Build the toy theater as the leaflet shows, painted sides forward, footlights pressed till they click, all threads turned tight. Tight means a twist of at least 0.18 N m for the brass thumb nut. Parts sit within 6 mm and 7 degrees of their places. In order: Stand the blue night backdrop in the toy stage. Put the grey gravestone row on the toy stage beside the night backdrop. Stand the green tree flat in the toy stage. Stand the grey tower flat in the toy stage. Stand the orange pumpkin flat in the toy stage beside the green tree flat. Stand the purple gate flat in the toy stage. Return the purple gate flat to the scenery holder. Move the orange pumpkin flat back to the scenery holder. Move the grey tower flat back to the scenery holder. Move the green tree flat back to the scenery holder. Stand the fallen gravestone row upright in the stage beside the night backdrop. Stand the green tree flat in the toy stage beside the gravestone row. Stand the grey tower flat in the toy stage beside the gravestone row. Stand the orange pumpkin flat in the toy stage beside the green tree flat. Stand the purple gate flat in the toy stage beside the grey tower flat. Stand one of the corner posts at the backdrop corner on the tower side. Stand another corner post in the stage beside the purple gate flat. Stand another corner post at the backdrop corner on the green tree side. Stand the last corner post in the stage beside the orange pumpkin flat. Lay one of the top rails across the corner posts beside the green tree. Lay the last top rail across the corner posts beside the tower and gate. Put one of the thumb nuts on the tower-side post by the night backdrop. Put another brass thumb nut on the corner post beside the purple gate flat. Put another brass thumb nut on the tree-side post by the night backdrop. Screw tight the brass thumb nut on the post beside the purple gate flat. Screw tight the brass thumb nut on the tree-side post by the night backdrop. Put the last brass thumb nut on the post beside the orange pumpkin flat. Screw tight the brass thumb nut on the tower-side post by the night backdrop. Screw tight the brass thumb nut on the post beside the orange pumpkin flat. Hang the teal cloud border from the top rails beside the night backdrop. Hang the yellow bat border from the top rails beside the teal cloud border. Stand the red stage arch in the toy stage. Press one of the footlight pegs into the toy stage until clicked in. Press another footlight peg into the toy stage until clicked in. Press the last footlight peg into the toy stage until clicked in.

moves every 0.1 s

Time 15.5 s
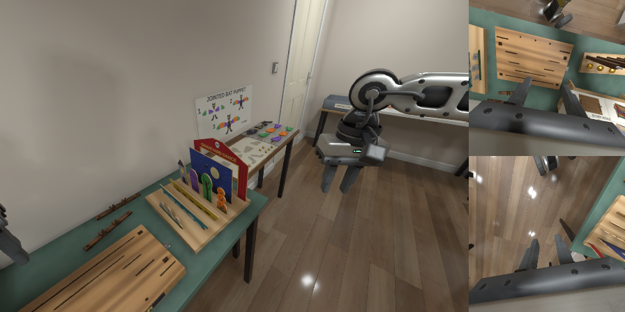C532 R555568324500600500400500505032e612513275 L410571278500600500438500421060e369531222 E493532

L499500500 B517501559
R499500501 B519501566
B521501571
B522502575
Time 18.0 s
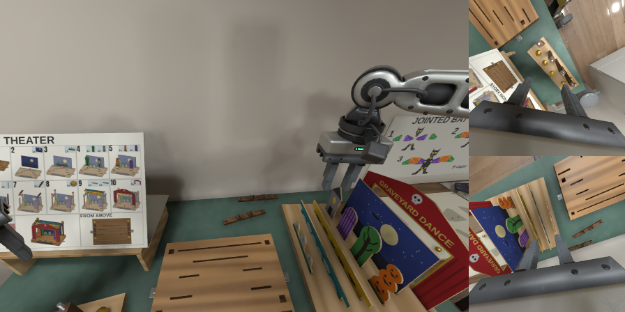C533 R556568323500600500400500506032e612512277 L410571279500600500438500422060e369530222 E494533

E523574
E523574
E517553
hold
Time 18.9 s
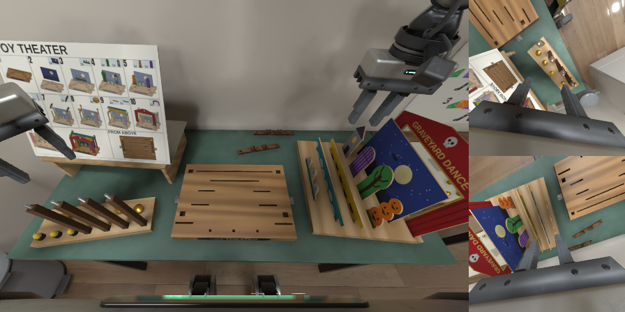C552 R566561321500600500401500517032e616505269 L416563292500600500430500429060e369523239 E500552

R503494500500505500500
R506488500500511500500
R510487500500519500500
R514490500500526500500
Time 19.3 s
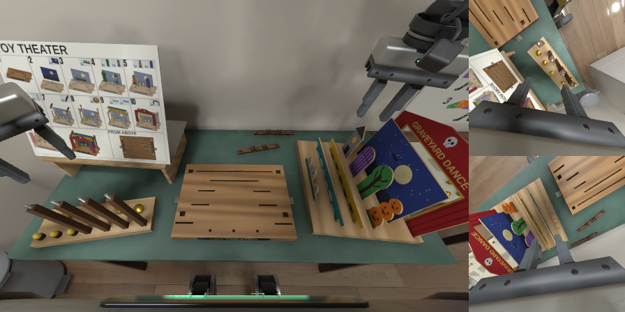C552 R569556321500600500407500537032e617505267 L416563292500600500430500429060e369523239 E500552

R516494500500530500500
R517498500500532500500
R517500500500533500500e504500491
R517500500500533499500
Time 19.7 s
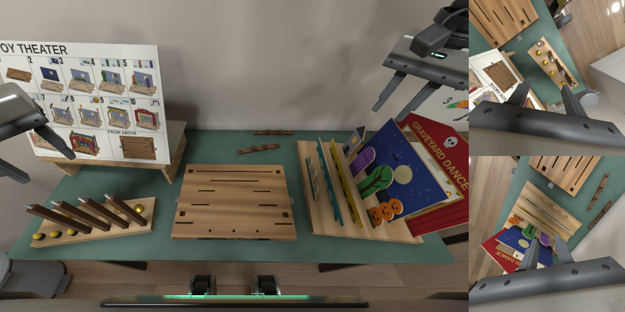C552 R577555321500600500435500576032e619505263 L416563292500600500430500429060e369523239 E500552

R517501500500533499500
R517503500500533500500
R517504500500532500500
R517504500500532500500
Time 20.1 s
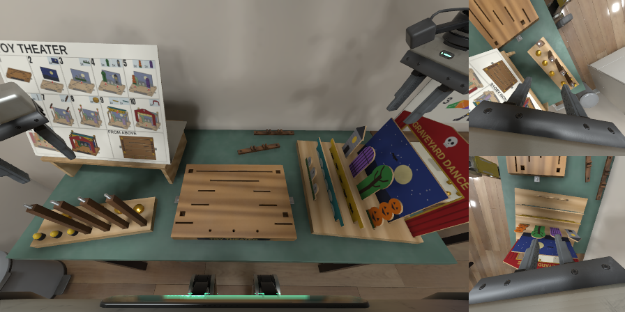C552 R584556321500600500478500598032e621508260 L416563292500600500430500429060e369523239 E500552

R517505500500533500500
R517506500500533500500e503503493
R517507500500533500500e503502493
R517506501500532500500
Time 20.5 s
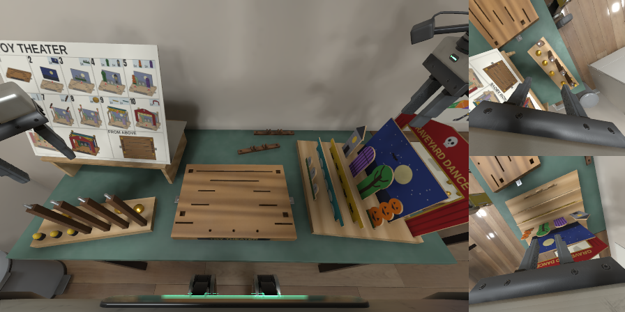C552 R591559321499600500527500596032e623510256 L416563292500600500430500429060e369523239 E500552

R517508500500532499500
R517509500500533499500
R517509500500533500500
R517510500500532500500
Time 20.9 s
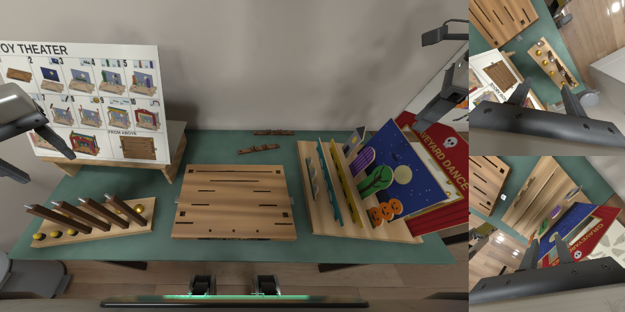C552 R599563321500600500569500572032e625513254 L416564292500600500430500429060e369523239 E500552

R517511500500532500500
R517512500500533500500
R517515500500533500500
R517517500500532499500e503512495
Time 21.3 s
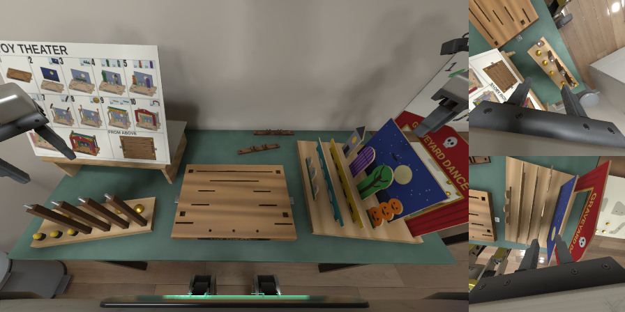C552 R606569321500600500595500531032e626516252 L416563292500600500430500429060e369523239 E500552

R517520500500531499500
R515523500500529500500
R511522500500521500500
R507519500500512500500
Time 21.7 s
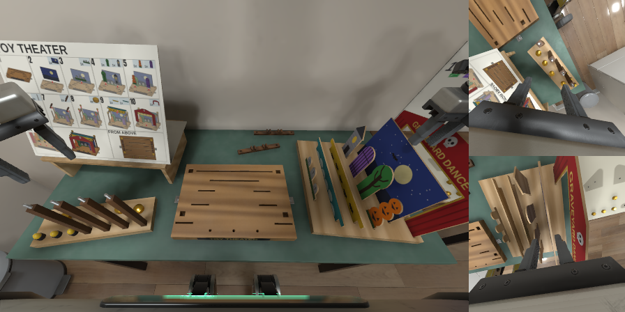C552 R612578321500600500600500495032e627520250 L416563292500600500430500429060e369523239 E500552

R503512500500505500500
R500507500
hold
R500501500500500500500
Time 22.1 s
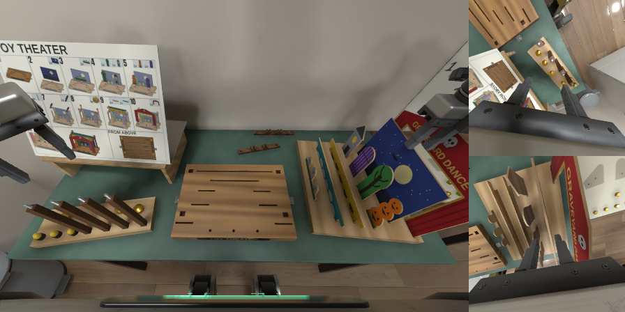C552 R612581321500600500600500492032e627521250 L416563292500600500430500429060e369523239 E500552

hold
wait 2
R500506500
R500512500
R500516501
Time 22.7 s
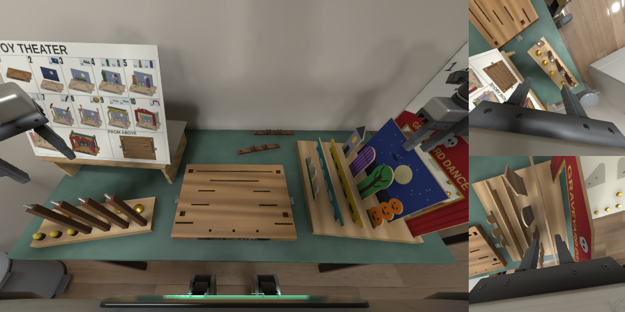C552 R612583321500600500600500492032e627521250 L416563292500600500430500429060e369523239 E500552

R501516501
R501514500
R500510500
R500505500
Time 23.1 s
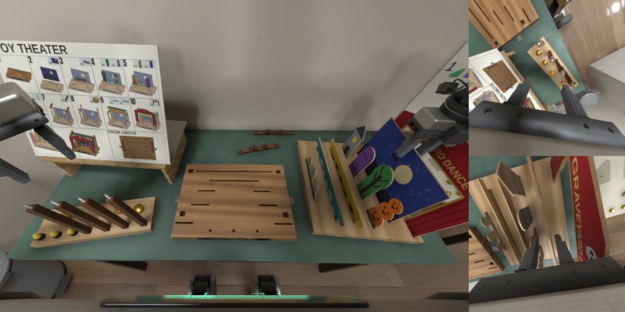C552 R613589321500600500600500492032e627522251 L416563292500600500430500429060e369523239 E500552

hold
hold
R500500500500500500468
hold
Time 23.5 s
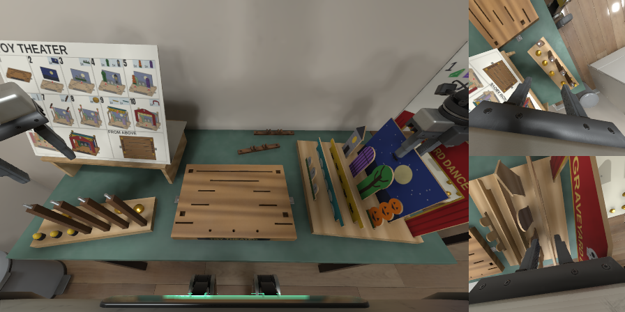C552 R613589321500600500600500492014e627522251 L416563292500600500430500429060e369523239 E500552

hold
hold
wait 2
R500491500
R500481500
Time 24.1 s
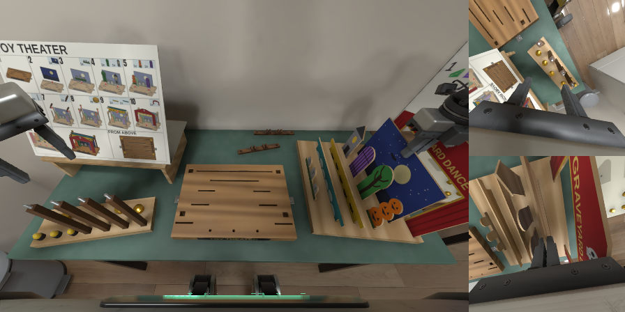C552 R613588321500600500600500492003e627522251 L416563292500600500430500429060e369523239 E500552

R499469500
R500460500
R500452500
R500449500
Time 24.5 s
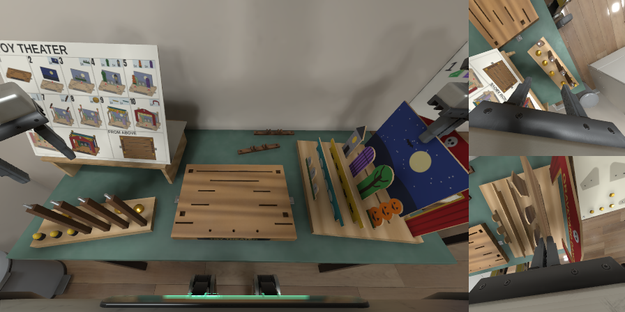C552 R613572321500600500600500492003e627520250 L416563292500600500430500429060e369523239 E500552

R500449501
R499451501
R494460501500497500500
R486470501500494500500
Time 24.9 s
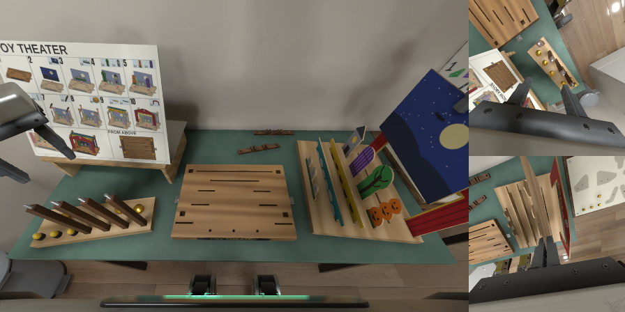C552 R612551321500600500600500494003e626515253 L416563292500600500430500429060e369523239 E500552

R472481502500488500500
R458489504500483500500
R449497504500479500500e491486517
R447502504500478500500e490486518
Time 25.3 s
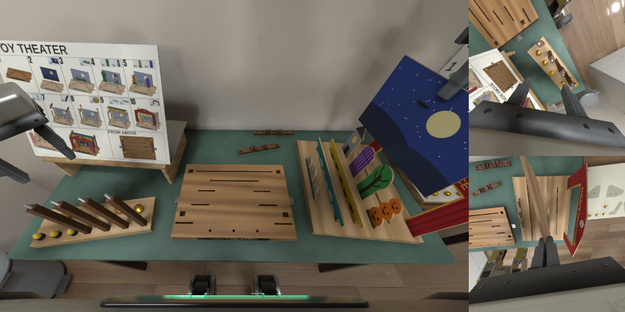C552 R595546323500600500599500517003e623510258 L416563292500600500430500429060e369523239 E500552

R447506504500478500500e488488521
R447508505500478501500e486489523
R448509505500479501500
R448511504500479500500
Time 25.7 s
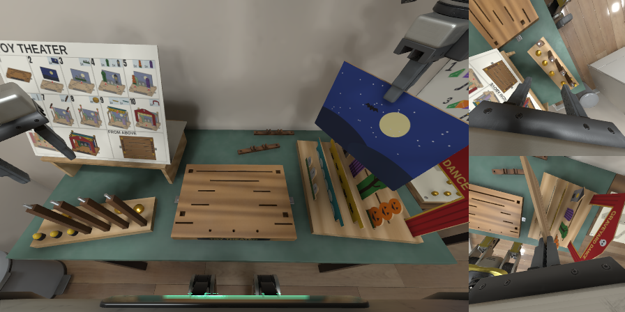C552 R573549324500600500588500548003e617505268 L416563292500600500430500429060e369523239 E500552

R448512504500479500500
R449513505500478501500
R449514505500478501500e474493528
R449515504500479500500
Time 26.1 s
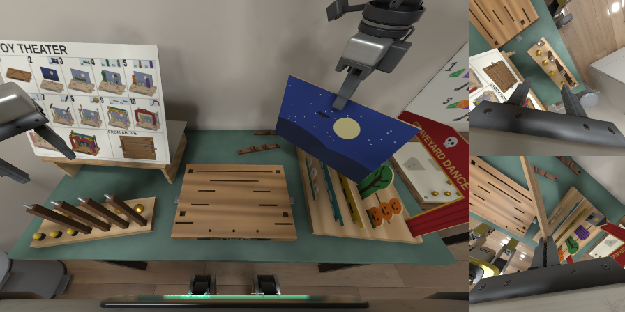C552 R550555326500600500568500574003e606502281 L416563292500600500430500429060e369523239 E500552

R450515504500480500500
R450516505501479501500
R451518505501479501500
R451519504500480500500
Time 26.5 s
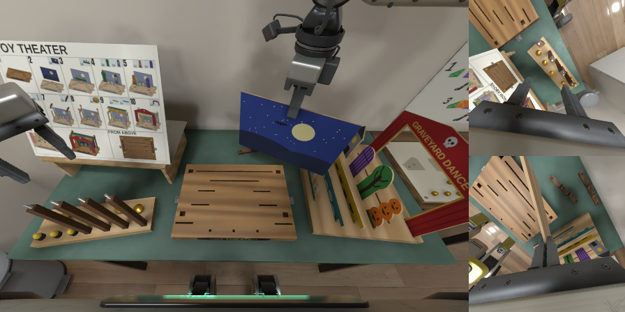C552 R528563328500600500541500591003e592503293 L416563292500600500430500429060e369523239 E500552

R451520504500480500500
R452521504500480500500e459508520
R455523504500481500500e460510517
R460524504500483500500e463513514
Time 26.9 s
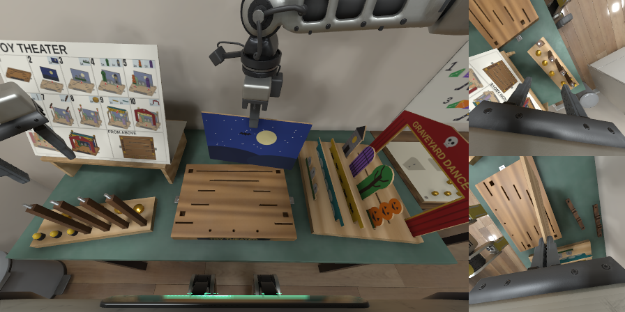C552 R508572329501600500513500599003e574507302 L416563292500600500430500429060e369523239 E500552

R471521502500488501500
R483517501501493501500
R492511501
R497506501500499500500
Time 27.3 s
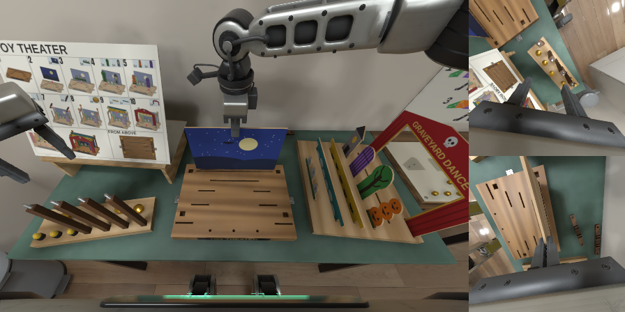C552 R498580330500600500500500600003e565512305 L416563292500600500430500429060e369523239 E500552

R500502500
hold
hold
hold
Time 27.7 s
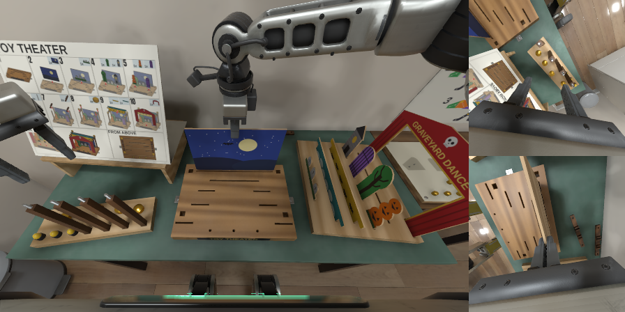C552 R498580330500600500500500600003e565512305 L416563292500600500430500429060e369523239 E500552

hold
R500501500
R499503501
R499505501
R499506500
